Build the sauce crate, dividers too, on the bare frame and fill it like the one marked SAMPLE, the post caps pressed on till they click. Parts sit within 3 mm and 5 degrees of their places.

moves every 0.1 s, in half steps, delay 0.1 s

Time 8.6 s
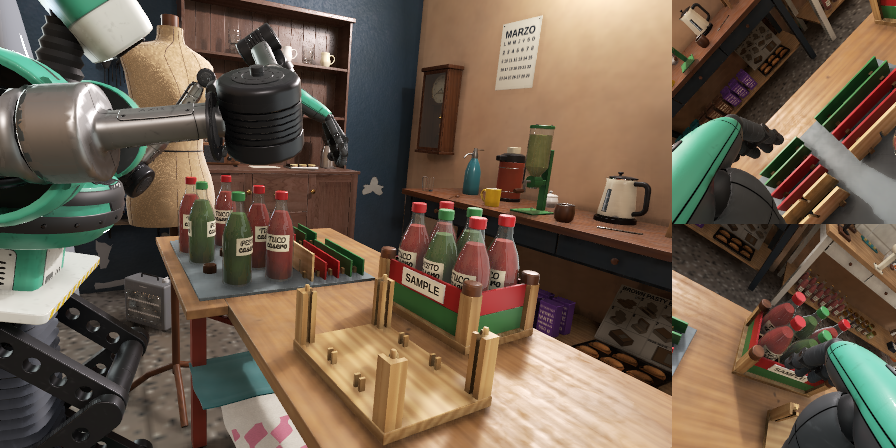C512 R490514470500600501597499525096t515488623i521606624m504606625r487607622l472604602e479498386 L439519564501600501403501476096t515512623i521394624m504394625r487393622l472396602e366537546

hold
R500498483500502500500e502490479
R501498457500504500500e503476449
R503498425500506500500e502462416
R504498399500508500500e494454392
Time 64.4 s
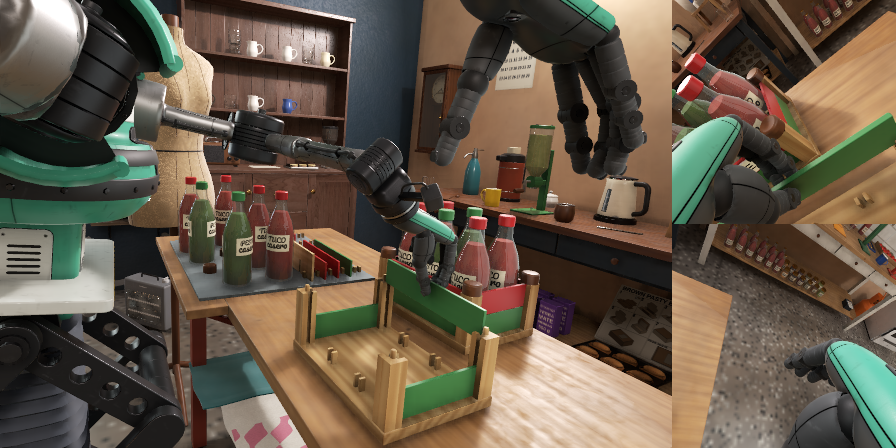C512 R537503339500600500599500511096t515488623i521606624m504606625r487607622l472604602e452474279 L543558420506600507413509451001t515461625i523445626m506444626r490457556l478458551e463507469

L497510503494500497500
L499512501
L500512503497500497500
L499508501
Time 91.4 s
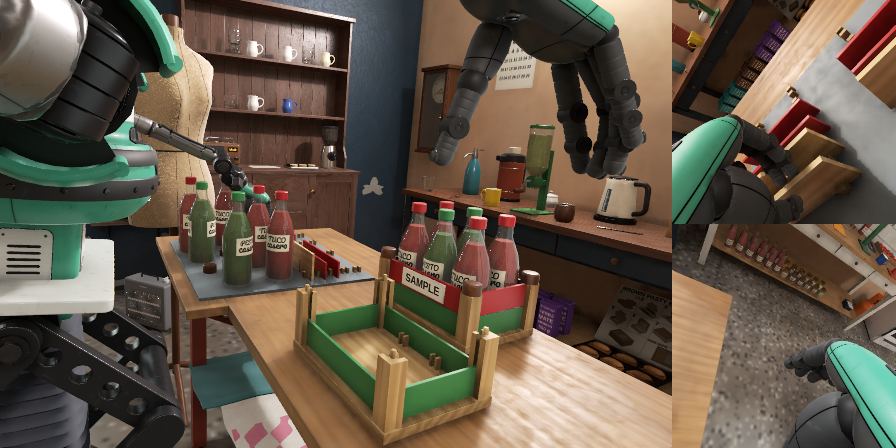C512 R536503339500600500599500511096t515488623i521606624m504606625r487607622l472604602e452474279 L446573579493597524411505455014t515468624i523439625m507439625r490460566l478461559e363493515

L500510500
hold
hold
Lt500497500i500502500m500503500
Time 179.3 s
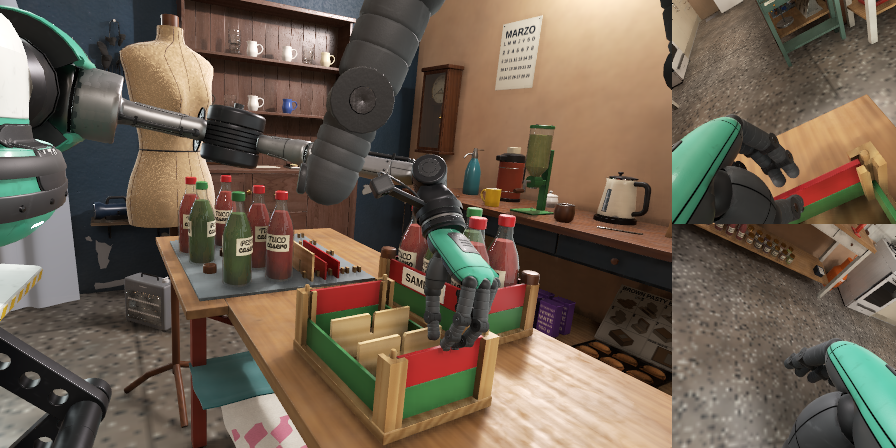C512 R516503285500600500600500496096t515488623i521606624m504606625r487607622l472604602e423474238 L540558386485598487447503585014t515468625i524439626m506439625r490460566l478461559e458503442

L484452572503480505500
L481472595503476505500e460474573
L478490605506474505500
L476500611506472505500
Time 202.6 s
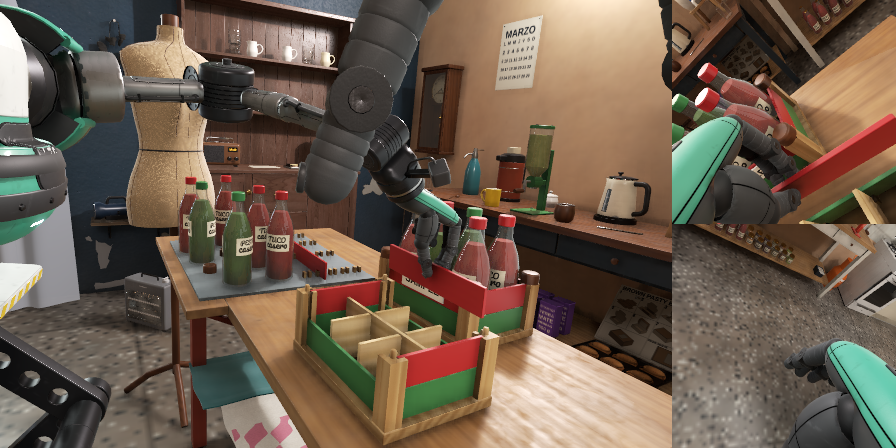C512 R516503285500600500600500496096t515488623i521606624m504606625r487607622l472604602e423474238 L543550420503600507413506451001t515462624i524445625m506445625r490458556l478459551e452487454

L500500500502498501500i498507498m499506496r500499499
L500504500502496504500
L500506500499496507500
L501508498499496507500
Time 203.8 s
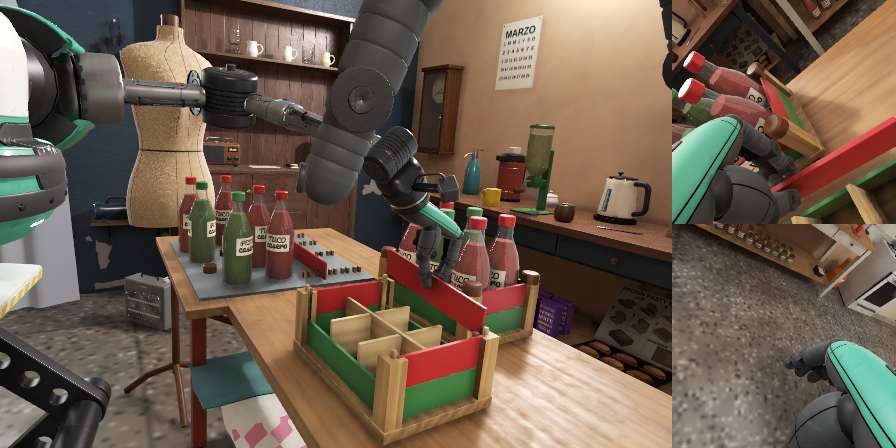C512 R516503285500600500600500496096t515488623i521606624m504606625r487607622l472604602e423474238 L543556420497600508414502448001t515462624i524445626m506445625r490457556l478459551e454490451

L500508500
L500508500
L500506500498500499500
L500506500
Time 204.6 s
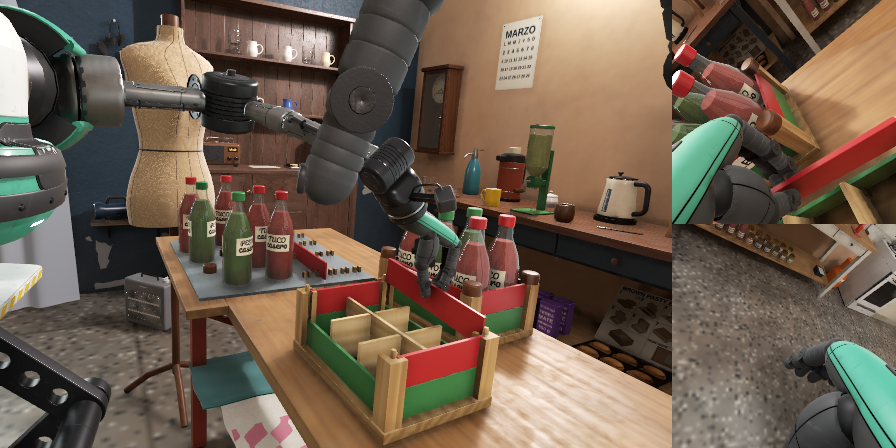C512 R516503285500600500600500496096t515488623i521606624m504606625r487607622l472604602e423474238 L543559420499600506414502449001t515462624i524445626m506445625r490457556l478459551e454492452

L498510503t501489496m500506498
hold
hold
hold
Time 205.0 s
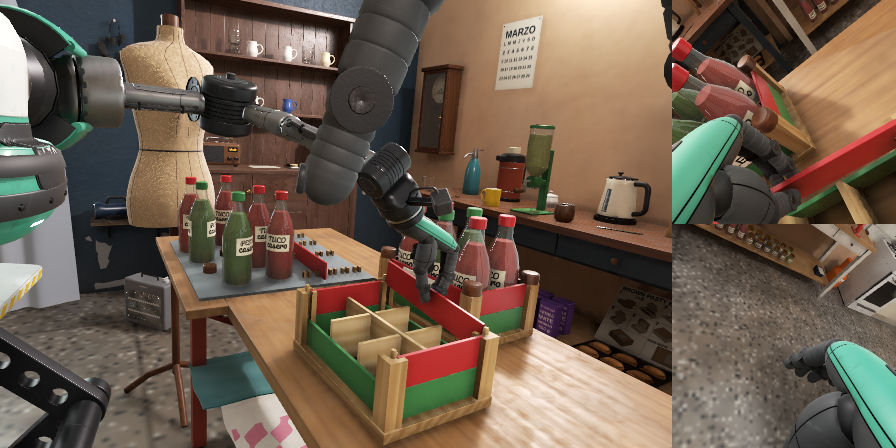C512 R516503285500600500600500496096t515488623i521606624m504606625r487607622l472604602e423474238 L543560420500600503414502449001t515462624i524445626m506445625r490457556l478459551e453493453

L499490502
L499478502e499482502
L499466502
L500464500
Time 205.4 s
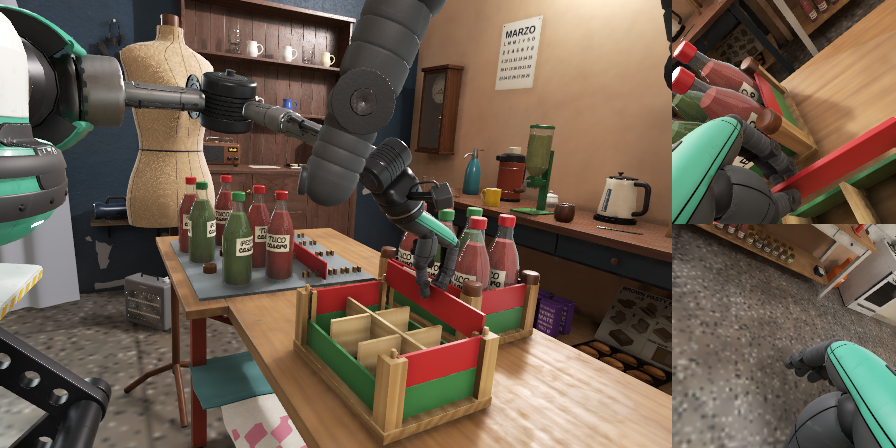C512 R516503285500600500600500496096t515488623i521606624m504606625r487607622l472604602e423474238 L543556420500600503414501448001t515462624i524446626m506445625r490457556l478459551e453490453

L500466500
L500474500
L500484500
hold
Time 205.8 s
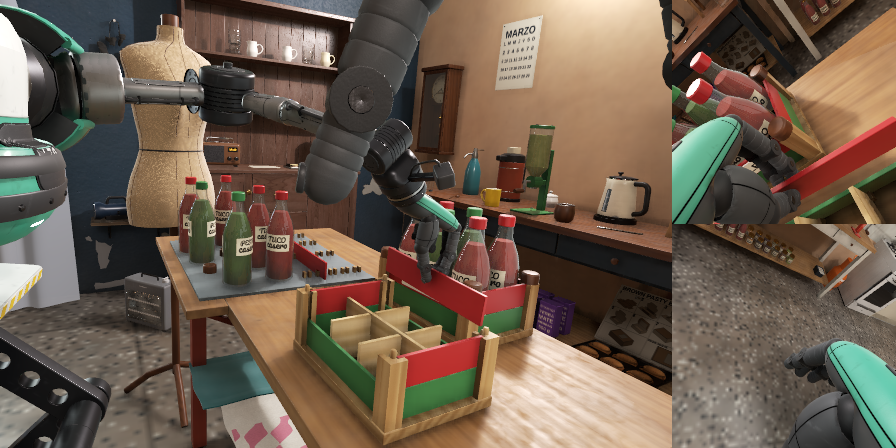C512 R516503285500600500600500496096t515488623i521606624m504606625r487607622l472604602e423474238 L543552420500600503414501448001t515462624i524446626m506445625r490457556l478459551e453488454

hold
hold
L500500500500500497500
L501502498501500496500
L501506498
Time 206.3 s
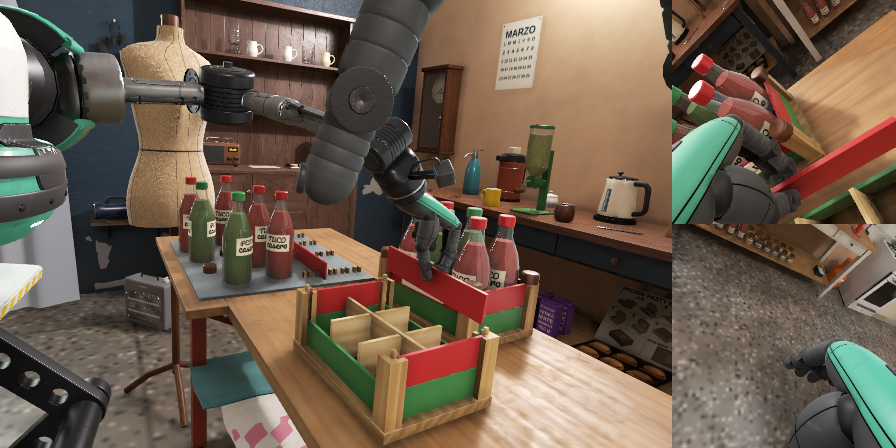C512 R516503285500600500600500496096t515488623i521606624m504606625r487607622l472604602e423474238 L543552420501600504414503449001t515462624i524446626m506445625r490457556l478459551e453488454

L500510497
L500512500
L500512500
L499510502
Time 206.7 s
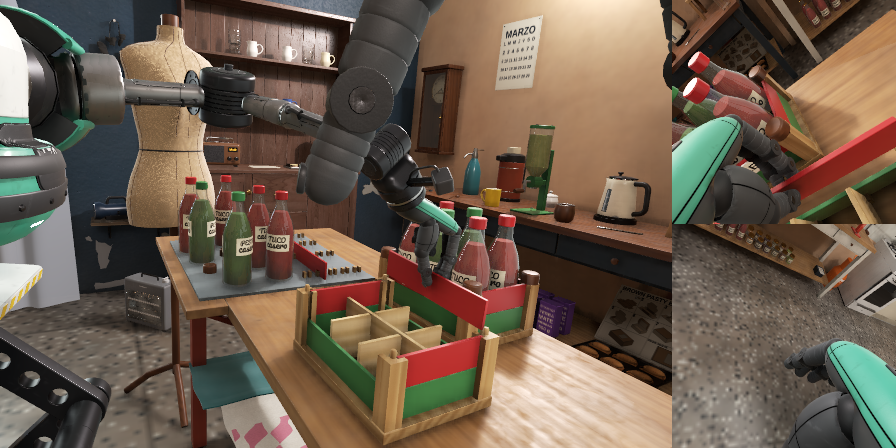C512 R516503285500600500600500496096t515488623i521606624m504606625r487607622l472604602e423474238 L543554420501600504414503448001t515462624i524446626m506445625r490457556l478459551e453490454

L499510502
L500510500
L500510500
L500508497
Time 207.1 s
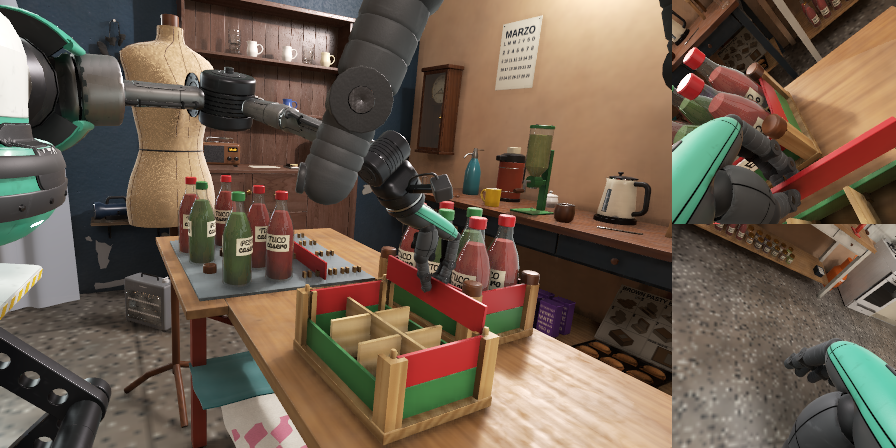C512 R516503285500600500600500496096t515488623i521606624m504606625r487607622l472604602e423474238 L543556420501600504414503448001t515462624i524446626m506445625r490457556l478459551e453491454

L500506497498500499500
L500506500
L499506502497500498500
L499508502497500498500
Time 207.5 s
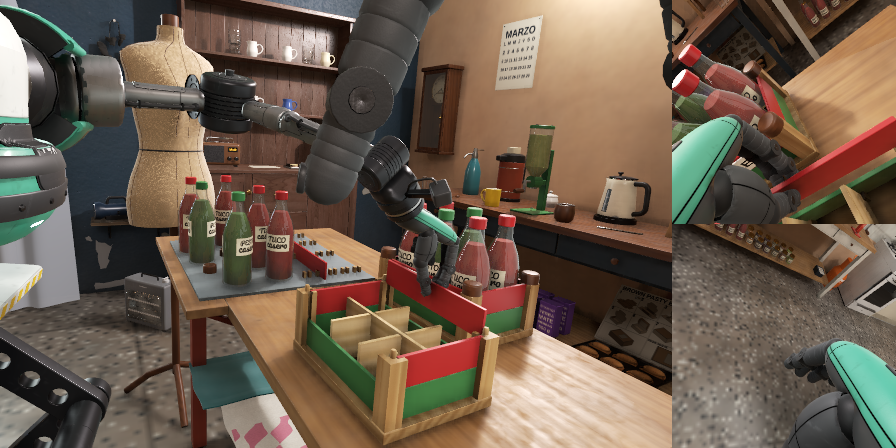C512 R516503285500600500600500496096t515488623i521606624m504606625r487607622l472604602e423474238 L543558420503600502414503448001t514462624i524446626m506445625r490457556l478459551e453492454

L499510502495500496500
L499512502
L499514502496500499500
hold
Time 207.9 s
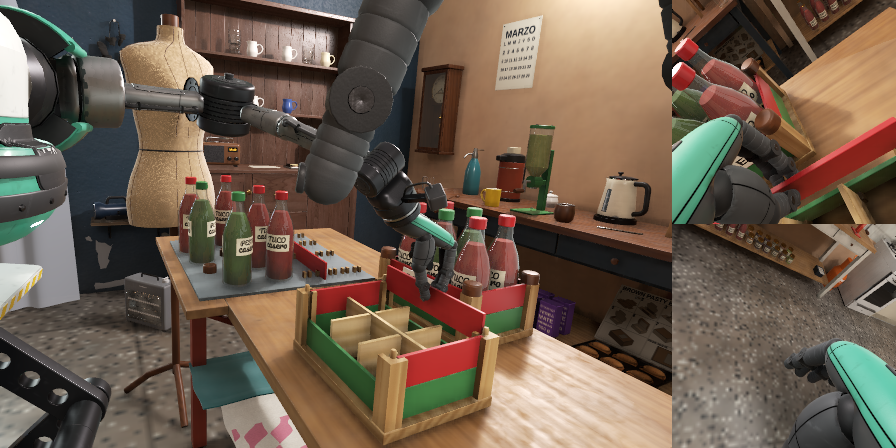C512 R516503285500600500600500496096t515488623i521606624m504606625r487607622l472604602e423474238 L543560420504600500414503448001t514462624i524446626m506445625r490457556l478459551e452493455

L499502502498500499500
hold
hold
L500508500e501498498
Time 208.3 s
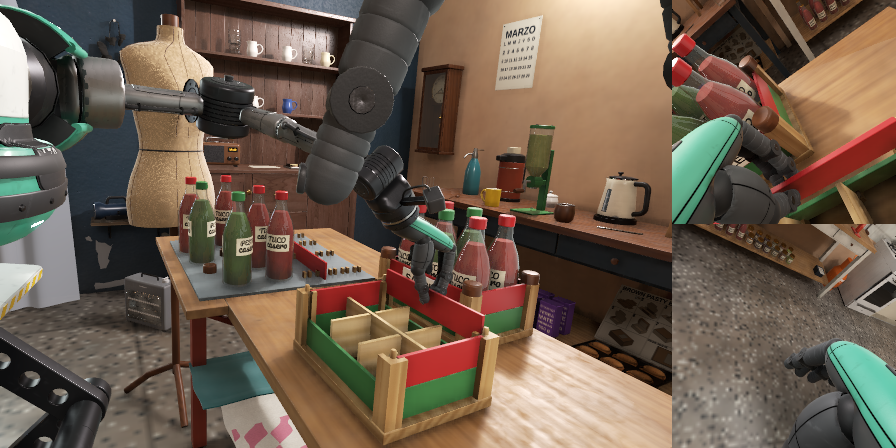C512 R516503285500600500600500496096t515488623i521606624m504606625r487607622l472604602e423474238 L543561420504600499414503448001t514462624i524446626m506445625r490457556l478459551e452494456

L500520500e502502497
L500524500500500497500
L498522499
L497518500
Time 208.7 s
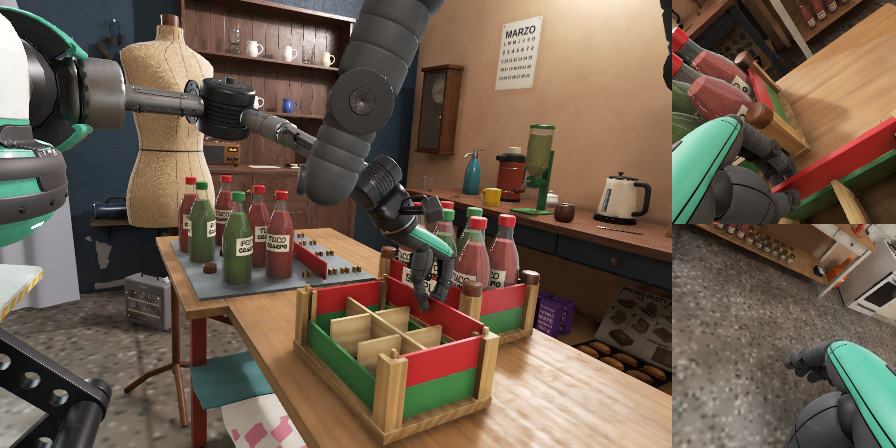C512 R516503285500600500600500496096t515488623i521606624m504606625r487607622l472604602e423474238 L543565420506600499415504448001t514462624i524446626m506445625r490457556l478459551e452495455

L499514502t500492498i499505498m500505498
Lt500497499i500502499m500502499
L500502500t500501500i500499500m500499500
Lt500501500i500498500m500498500
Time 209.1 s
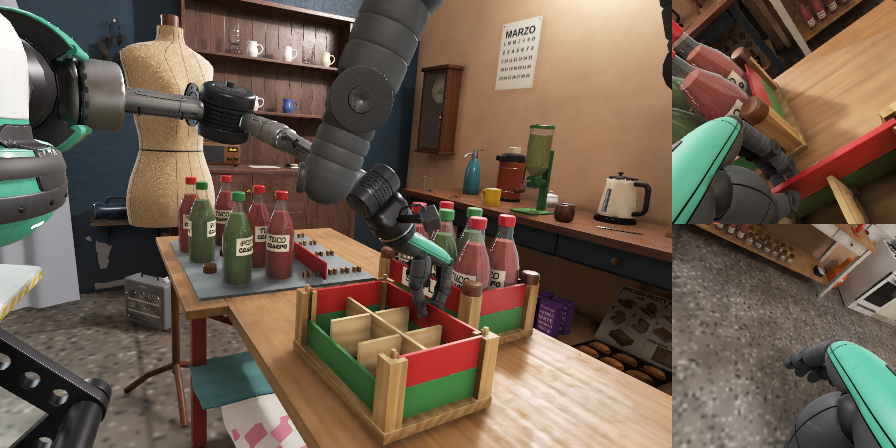C512 R516503285500600500600500496096t515488623i521606624m504606625r487607622l472604602e423474238 L543567420506600499414504448003t514463625i524445626m506445625r490457556l478459551e452496455

Lt500501500i500498500m500498500
Lt500502500i500497500m500497500
Lt500505500i500494500m500495500r500501501l500501501
Lt501503500m500496500r500501502l501502503
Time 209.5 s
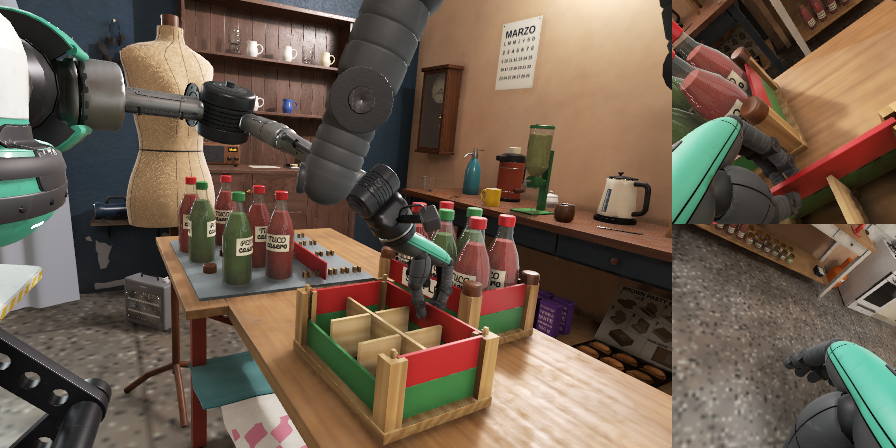C512 R516503285500600500600500496096t515488623i521606624m504606625r487607622l472604602e423474238 L543567420506600499414504448009t514466625i524441626m506441625r490458556l478459551e452496455

Li500497500r500500505l501502505
Lr500501504
Lr500501507
Ll500499503
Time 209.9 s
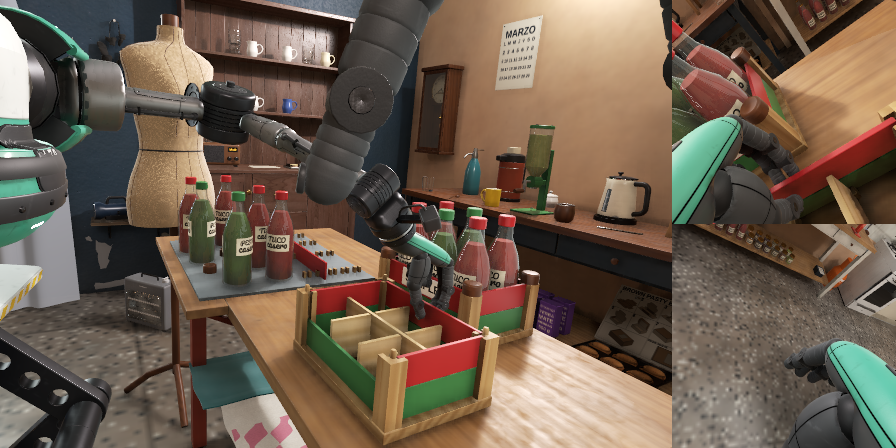C512 R516503285500600500600500496096t515488623i521606624m504606625r487607622l472604602e423474238 L543567420506600499414504448014t515467625i524438626m506439625r490459562l479461556e452496455

Lr500501504l500500504
Lr500500502l500500503
hold
L500496500
L500476500
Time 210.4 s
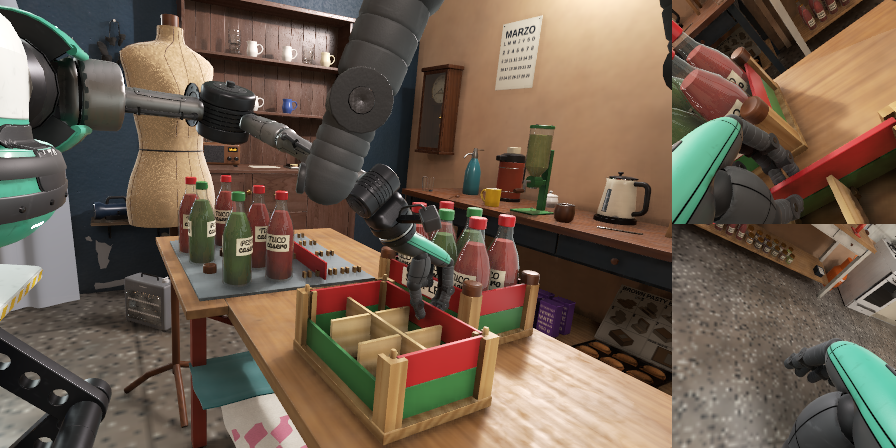C512 R516503285500600500600500496096t515488623i521606624m504606625r487607622l472604602e423474238 L543567420506600499414504448014t515467625i524438626m506439625r490460566l478461559e452496455

L498452503
L488438521
L477440545499500502500i500501500e470464538
L465462574499502504500
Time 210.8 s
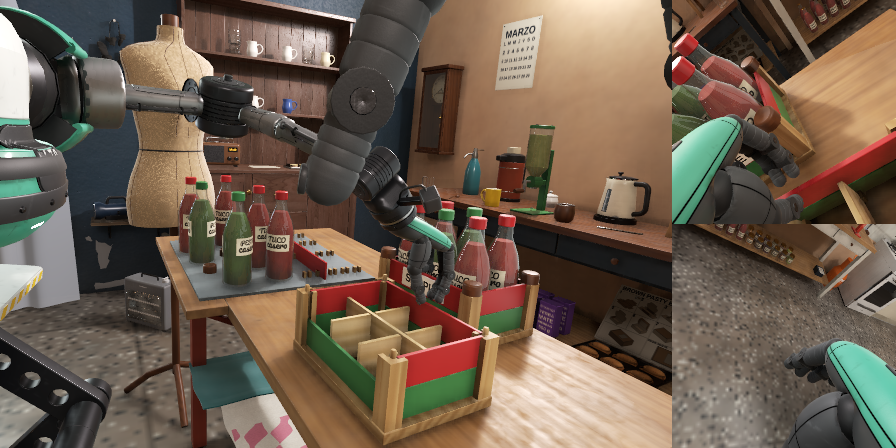C512 R516503285500600500600500496096t515488623i521606624m504606625r487607622l472604602e423474238 L541556425506600499414504448014t515467625i524439626m506439625r490459566l478461559e448491460

L456484595499502504500
L450498606498502506500
L452498607e430494557
L452500607499502504500e426496552
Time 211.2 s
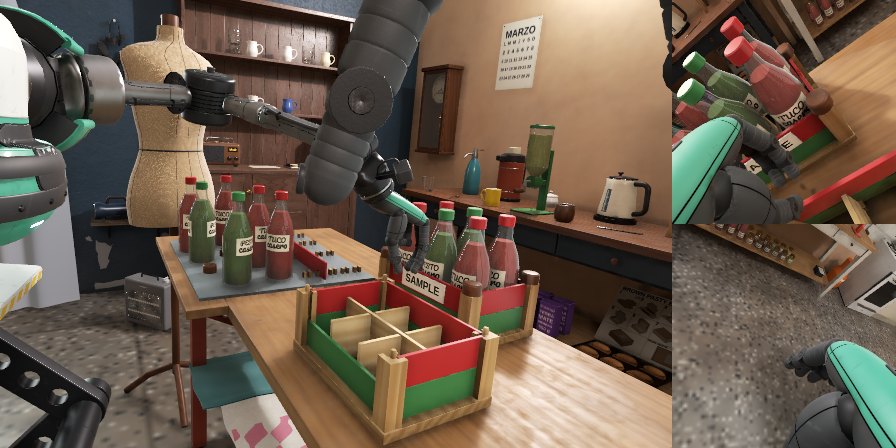C512 R516503285500600500600500496096t515488623i521606624m504606625r487607622l472604602e423474238 L532554445503600498414501450013t515467625i524439626m506439625r490459566l478461559e435489473

L450502606499502504500e430498544
L448502604498502506500e429502538
L450502606e431502532
L450506606499500504500e436504526
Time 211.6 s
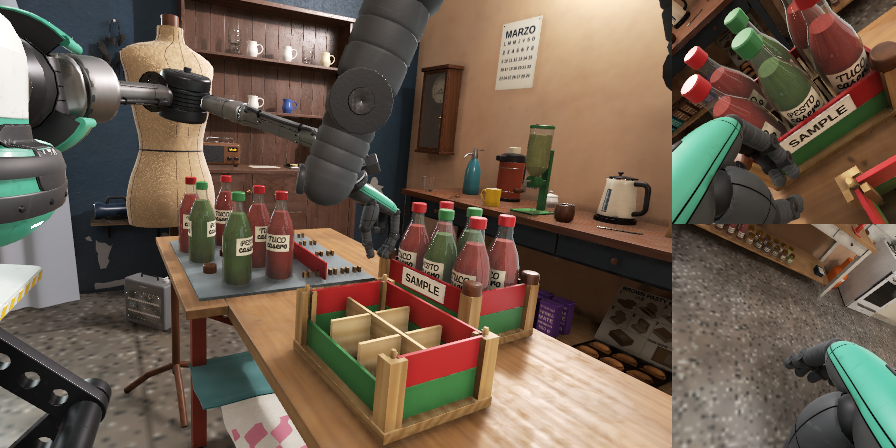C512 R516503285500600500600500496096t515488623i521606624m504606625r487607622l472604602e423474238 L523554464500600497413498451013t515467625i524439626m506439625r490459566l478461559e420489481

L450510606499502504500e440504521
L452508607499502504500
L450510606499502504500
L450514606499500504500
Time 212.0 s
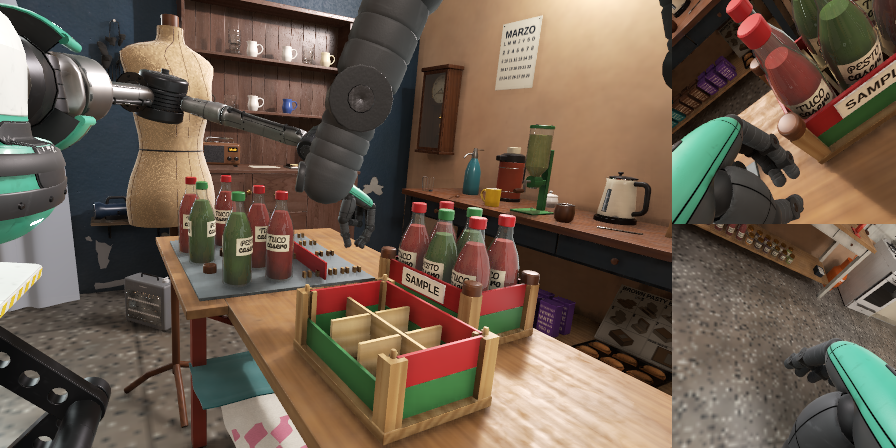C512 R516503285500600500600500496096t515488623i521606624m504606625r487607622l472604602e423474238 L512556486497600496413495452013t515467625i524439626m506439625r490459566l478461559e408490485

L450514606499502504500
L451516604499502504500
L451518604499502504500
L451518604499502504500
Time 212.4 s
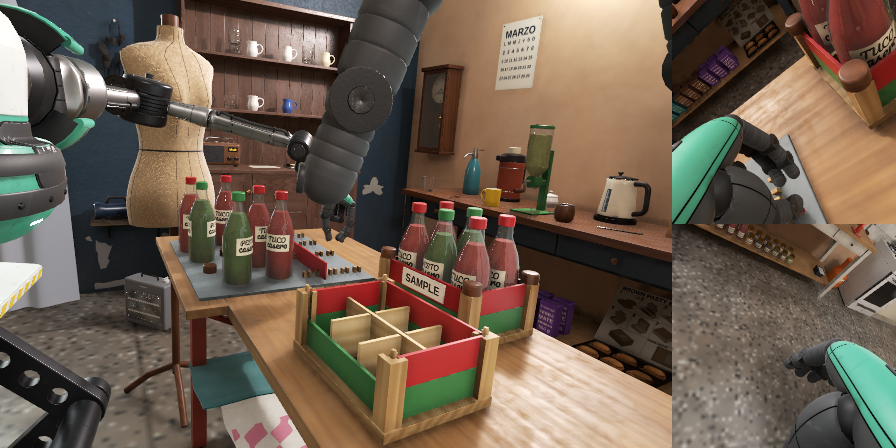C512 R516503285500600500600500496096t515488623i521606624m504606625r487607622l472604602e423474238 L502560507493600495412492453013t515467625i524439626m506439625r490459566l478461559e401493487

L451518604
L454522601500500503500e500506500
L457526591499500504500e510506497
L471534563
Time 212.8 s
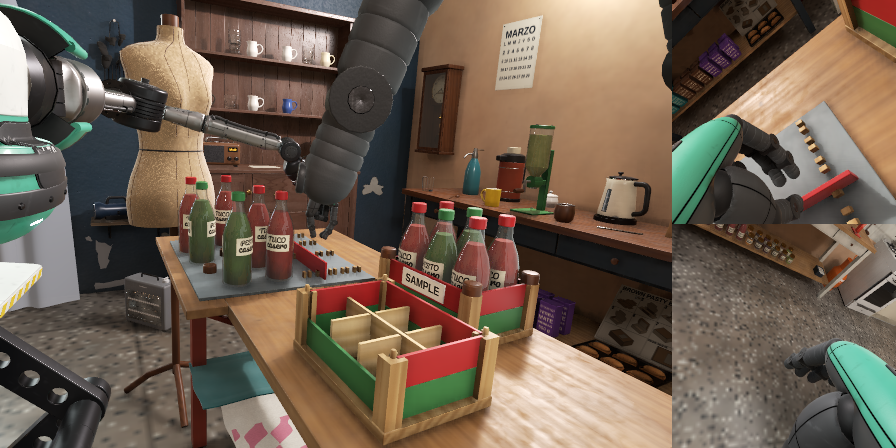C512 R515503285500600500600500496096t515488623i521606624m504606625r487607622l472604602e423474238 L492564529491599494412489453013t515467625i524439626m506439625r490459566l478461559e401494487

L485540532
L495530509
hold
hold
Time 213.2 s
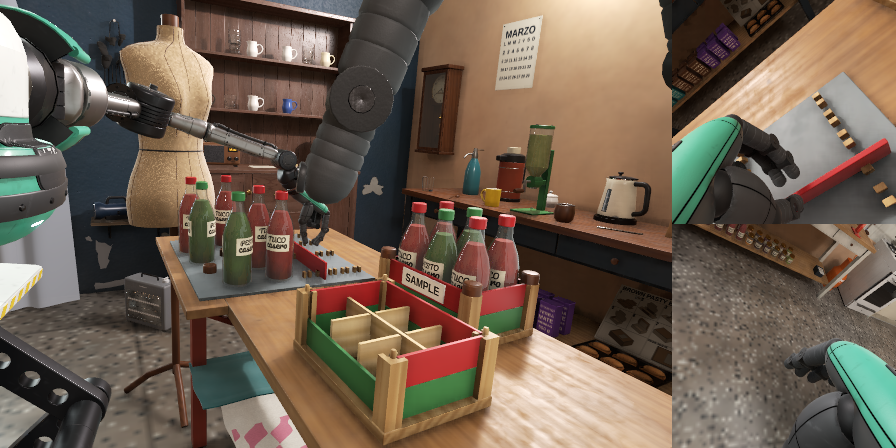C512 R516503285500600500600500496096t515488623i521606624m504606625r487607622l472604602e423474238 L489571535490599494412488454013t515467625i524439626m506439625r490459566l478461559e403497486

hold
L500514500
L500526500
L498534499
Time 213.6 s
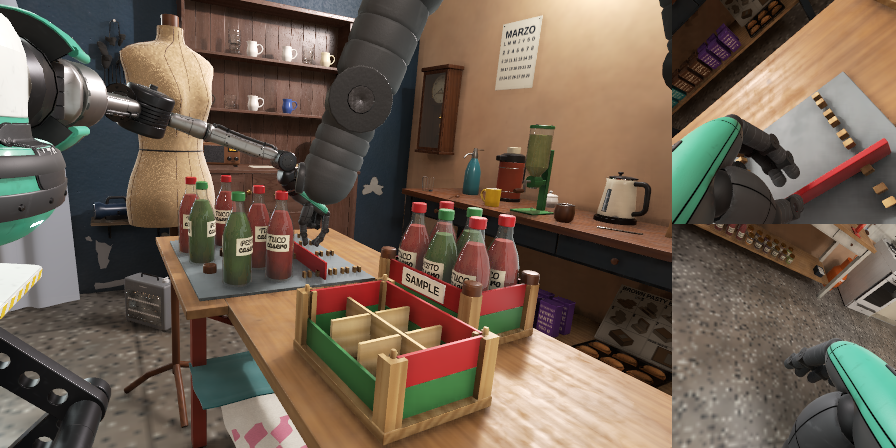C512 R516503285500600500600500496096t515488623i521606624m504606625r487607622l472604602e423474238 L489572535490599494412488454013t515467625i524439626m506439625r490459566l478461559e404498486

L500530500
L500526500
L501518498
L500516500
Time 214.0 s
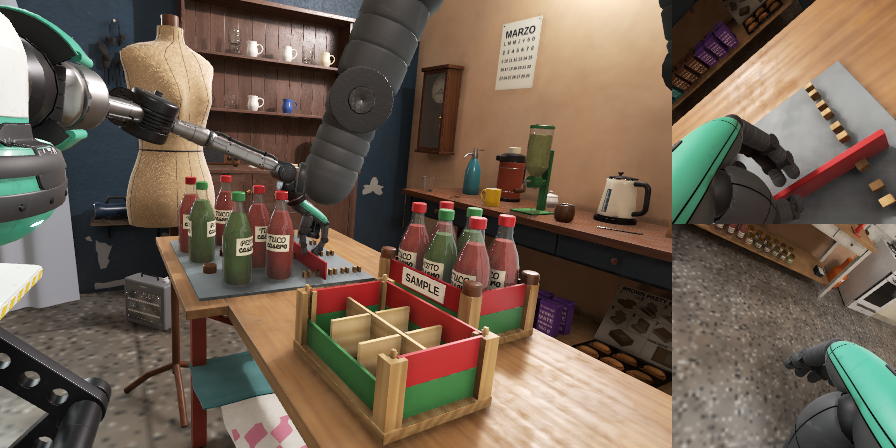C512 R516503285500600500600500496096t515488623i521606624m504606625r487607622l472604602e423474238 L490578535490599494412488454013t515467625i524439626m506439625r490459566l478461559e406500486

L499514502
L500510500
hold
hold
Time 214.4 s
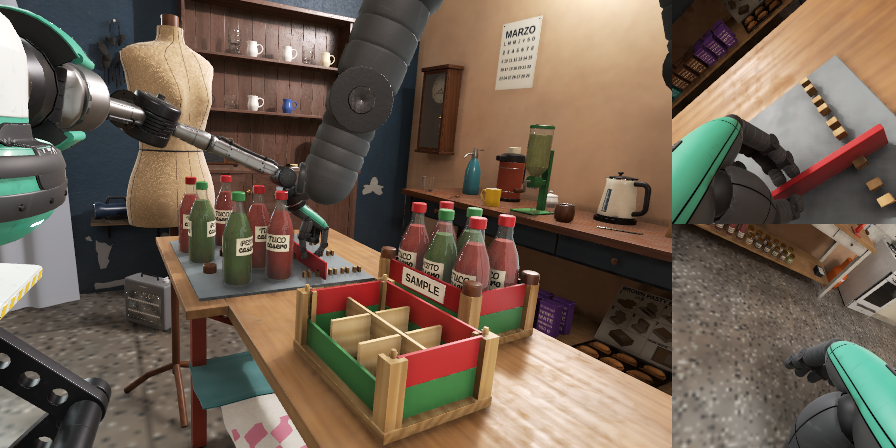C512 R516503285500600500600500496096t515488623i521606624m504606625r487607622l472604602e423474238 L490581535490599494412488454013t515467625i524439626m506439625r490459566l478461559e406501485

Lt500497500i500504500m500503500
Lt500494500i500506500m500505500
Li500507500m500505500
Lt500495500i500507500m500505500
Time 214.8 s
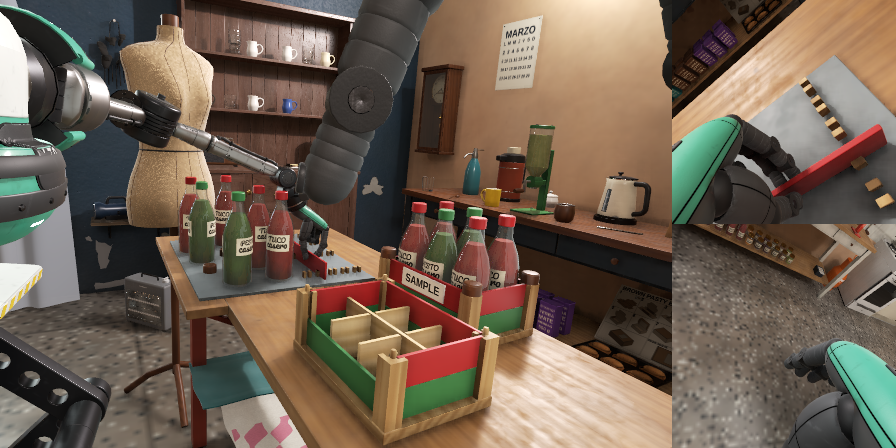C512 R516503285500600500600500496096t515488623i521606624m504606625r487607622l472604602e423474238 L490581535490599494412488454004t515463625i524444626m506443625r490459566l478461559e406501485

Lt500499500i500502499m500505500
Li499501499m500506500
Lt500494498i499506498m500501499
Lt501487496i499506498m500501498r500500498l501500499
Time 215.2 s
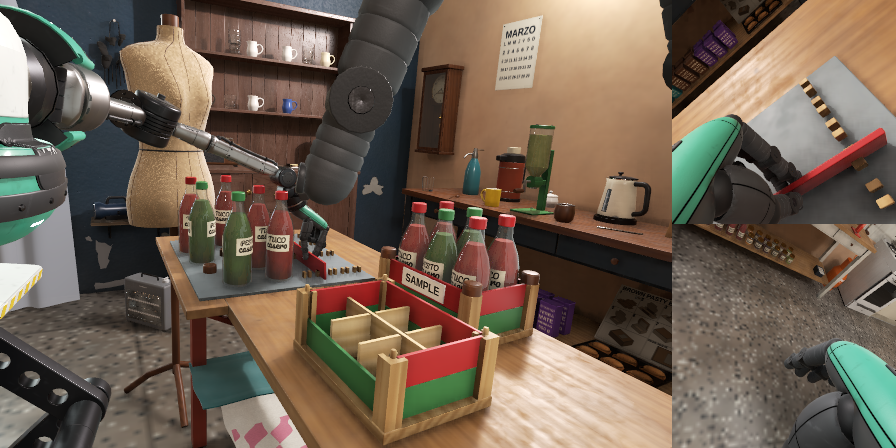C512 R516503285500600500600500496096t515488623i521606624m504606625r487607622l472604602e423474238 L490581535490599494412488454003t515465625i524447626m506447626r490459566l478461559e406501485

Lt502483494i499507497m500503497r500500497l501500497
hold
Lt501485495r500500497l501500497
Lr500500497
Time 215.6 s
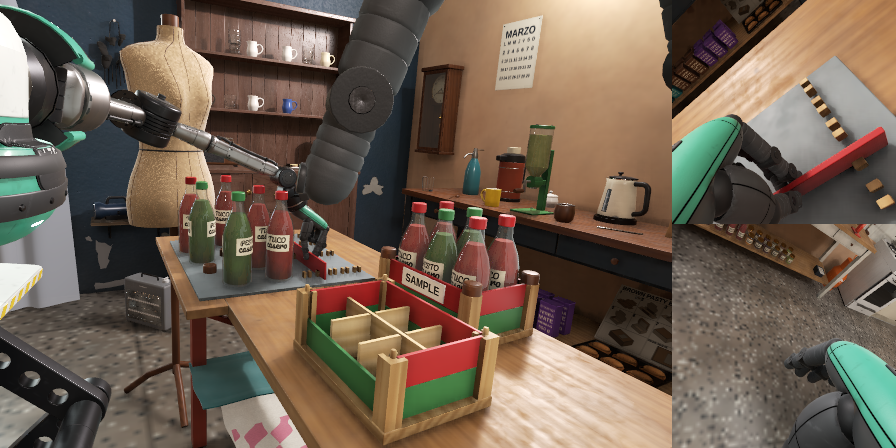C512 R516503285500600500600500496096t515488623i521606624m504606625r487607622l472604602e423474238 L490581535490599494412488454001t515464625i525448626m507446625r490460563l479461556e406501486

L498500499500502500500l500500498
Lr500500497l500500498
hold
L498496499r500499497l500499498
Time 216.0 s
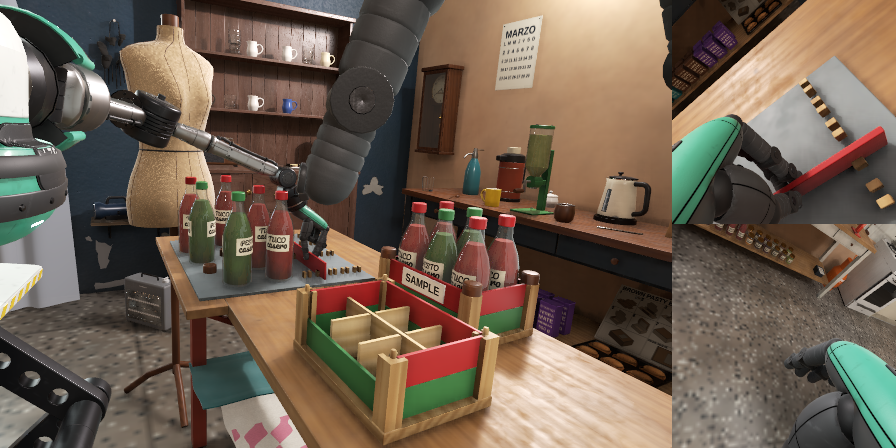C512 R516503285500600500600500496096t515488623i521606624m504606625r487607622l472604602e423474238 L490581535490599494412489454002t515464625i525448626m507446625r490460559l479461554e406501485

L498476499
L500454497
L505434484r500499498l500499499
L513428464501500498500e477464507
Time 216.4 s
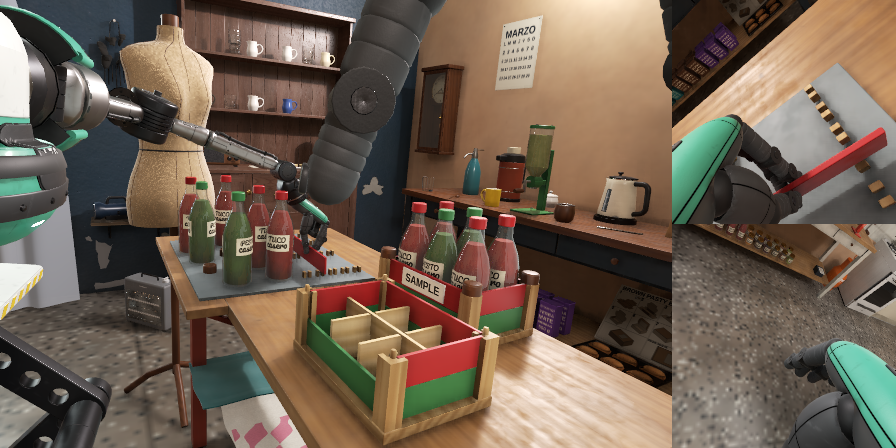C512 R516503285500600500600500496096t515488623i521606624m504606625r487607622l472604602e423474238 L490571533490599495412489454001t513463625i524450626m507445625r490458557l478459552e403498486

L524434437t504485495i499503498m499506497l500499499e473470505
L533448416501500498500r499499499e480476502
L537458404501500498500
L538460400502498497500
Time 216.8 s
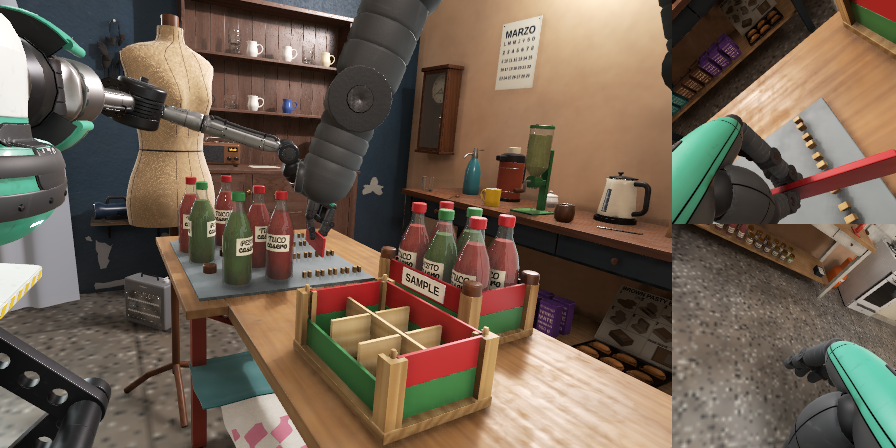C512 R516503285500600500600500496096t515488623i521606624m504606625r487607622l472604602e423474238 L496562518492600496412491454001t513463625i524450626m507445625r490458556l478458551e399492487

L536462399
L539460398502500497500
L539460398
L535464398501500498500e528484497
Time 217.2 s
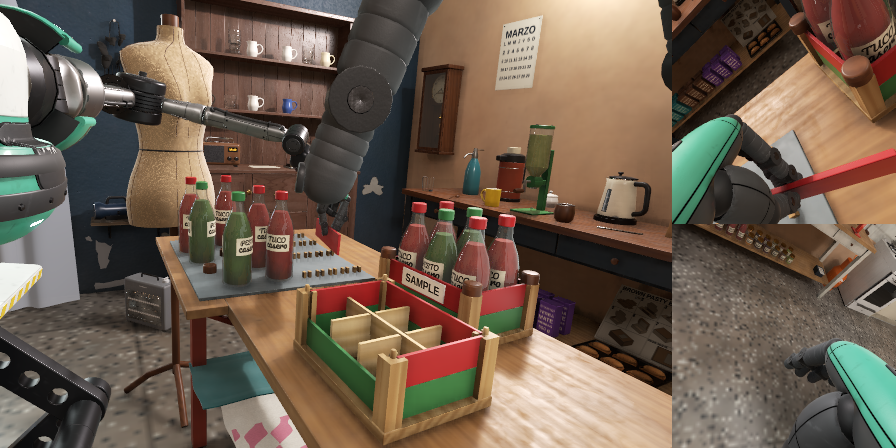C512 R516503285500600500600500496096t515488623i521606624m504606625r487607622l472604602e423474238 L503554497494600498412494453001t513463625i524450626m507445625r490458556l478458551e401490487

L533466396502500497500e532482495
L530468394504500498500t505485495r500499500e533484493
L527470391502500497500e537484491
L521476389501500498500e541484489
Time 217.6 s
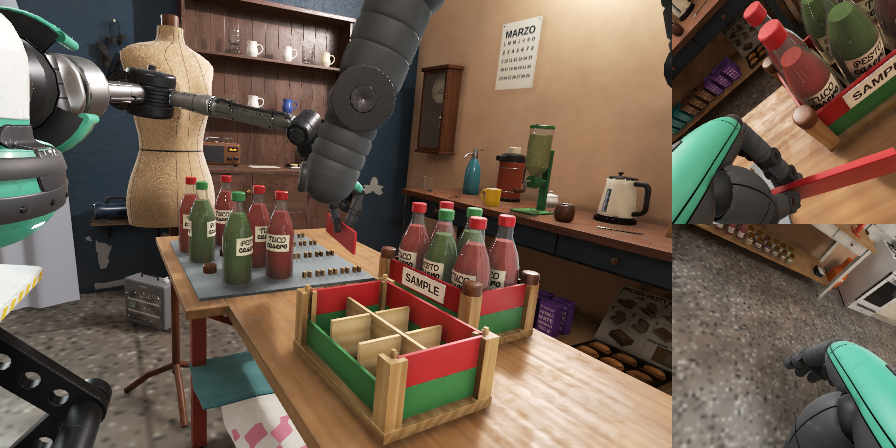C512 R516503285500600500600500496096t515488623i521606624m504606625r487607622l472604602e423474238 L510547473496600501412497452001t514463625i524449626m507445625r490457556l478458551e408487485

L515480390502498497500e547484486
L514482389
L509486388504500498500
L505490387504500498500
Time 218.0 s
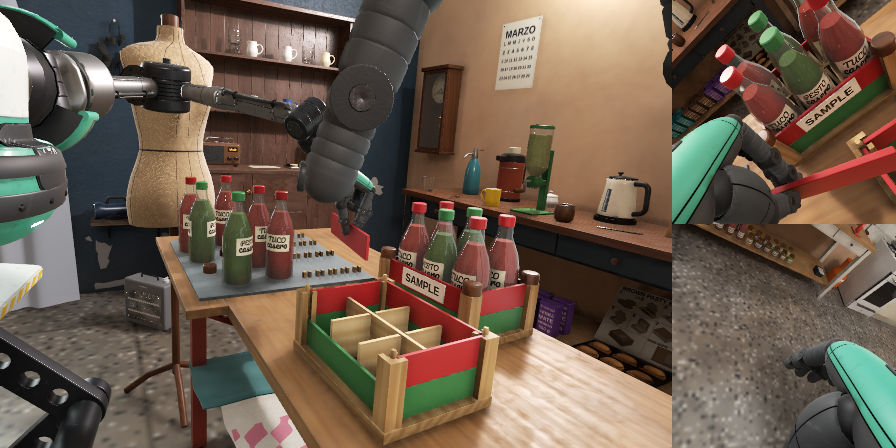C512 R516503285500600500600500496096t515488623i521606624m504606625r487607622l472604602e423474238 L512544450498600503412500452001t514463625i524449626m507445625r490457556l478458551e418484482

L502492384e562484470
L499496385501500498500
L493498385502500497500t506485495
L493498385502500497500
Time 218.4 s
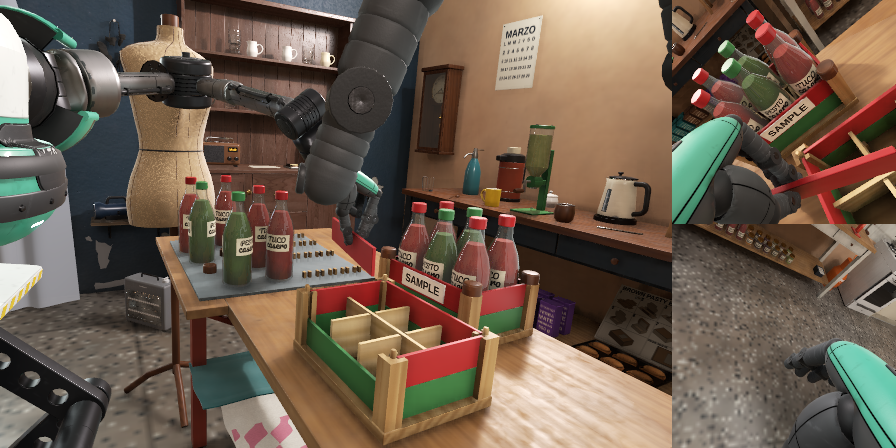C512 R516503285500600500600500496096t515488623i521606624m504606625r487607622l472604602e423474238 L512543426501600505413503451001t514463625i524449626m507445625r490457556l478458551e431482475

L493500385502500497500e570492446
L492502387e571488436
L492510394504500498500
L495518407
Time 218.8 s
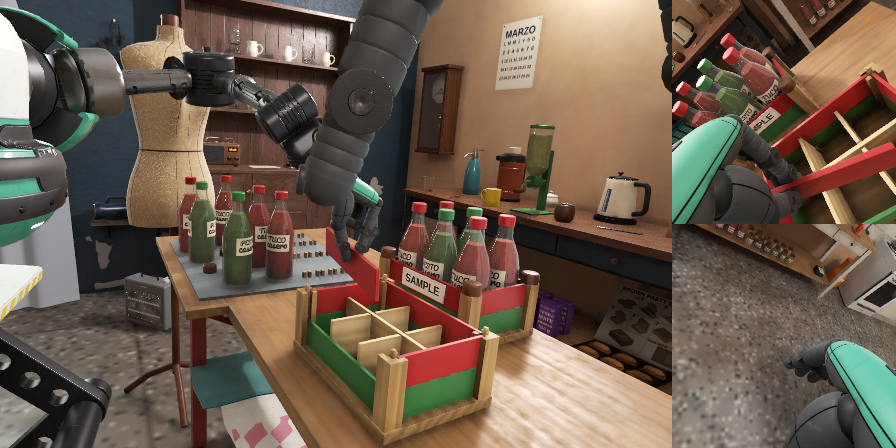C512 R516503285500600500600500496096t515488623i521606624m504606625r487607622l472604602e423474238 L511543406502600507413505451001t515463625i524449626m507445625r490457556l478458551e445480463

L495534438
L499538472
L499528494
hold
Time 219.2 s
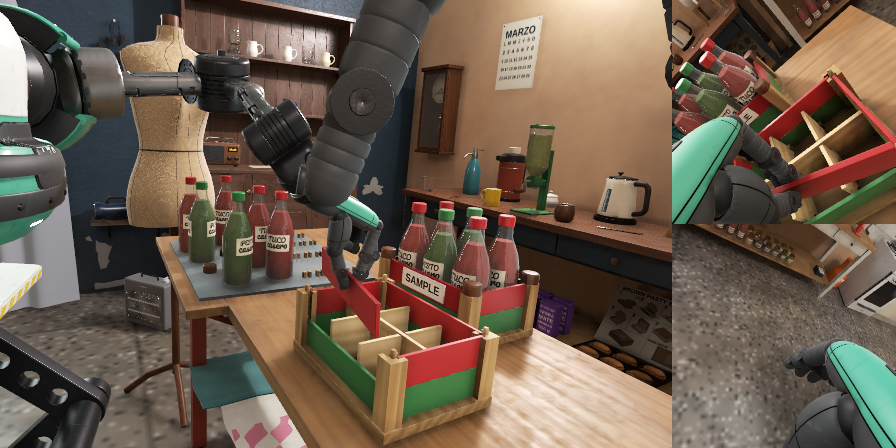C512 R516503285500600500600500496096t515488623i521606624m504606625r487607622l472604602e423474238 L510550398502600507413506451001t515463625i524449626m507445625r490457556l478458551e450484457

hold
hold
L500500500497498498500
L500500503492496494500
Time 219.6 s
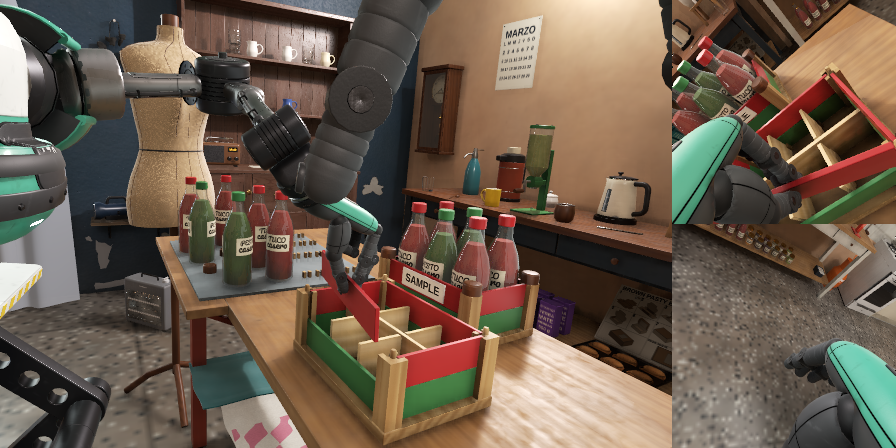C512 R516503285500600500600500496096t515488623i521606624m504606625r487607622l472604602e423474238 L510550398503600507413506451001t515463625i524449626m507445625r490457556l478458551e450484457

L499500504489496494500
L498500503489496494500
L496502502491496495500
L499502502489496494500
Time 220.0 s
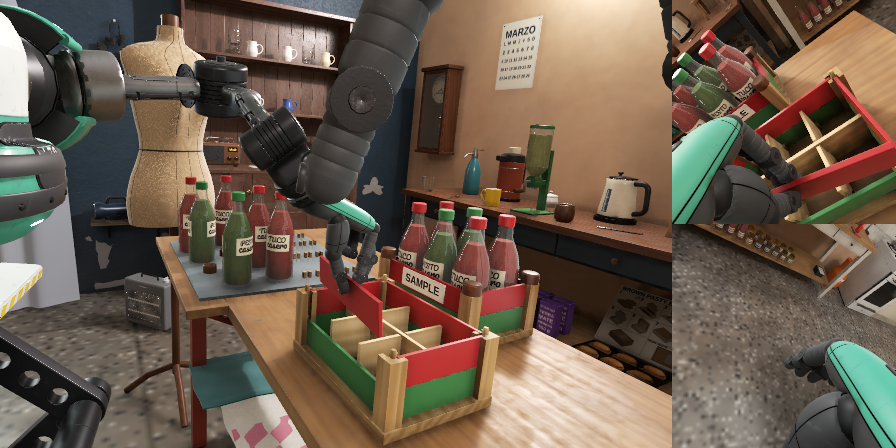C512 R516503285500600500600500496096t515488623i521606624m504606625r487607622l472604602e423474238 L510551398507600500415506448001t515463625i524449626m507445625r490457556l478458551e448486460

L499502502488496496500
L499502502488496496500e489500514
L498502503491496495500
L499500504491496495500
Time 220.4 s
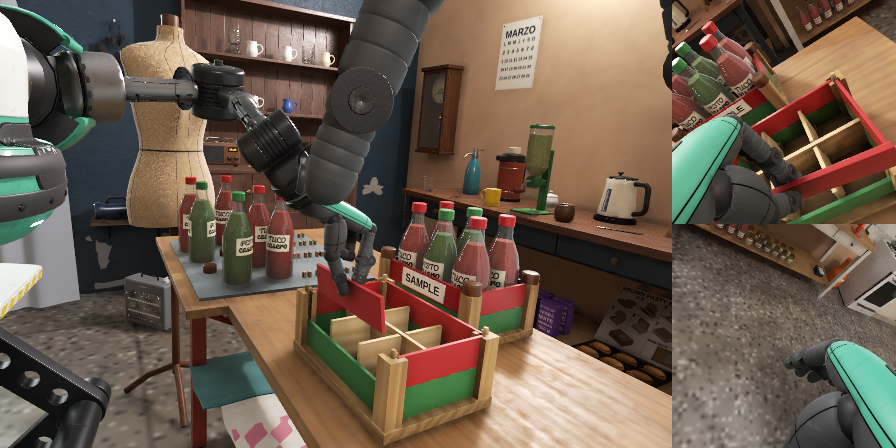C512 R516503285500600500600500496096t515488623i521606624m504606625r487607622l472604602e423474238 L510551398510599492417504445001t515463625i524449626m507445625r490457556l478458551e446487463

L499500502489496494500
L499502502489496494500
L499502502491496495500
L499500502492498497500
